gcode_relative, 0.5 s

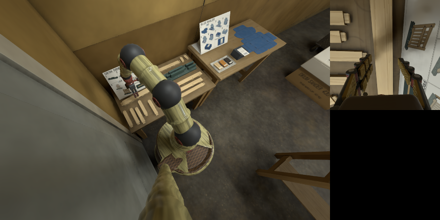R 678 13 79, 1 -1 -100, 100 -10 1, 65. Base. Camera 26 155 1040, 30 -25 -92, -63 -77 0

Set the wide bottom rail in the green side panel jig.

G91 G1 X-2.1 Y-2.8 Z-13.6
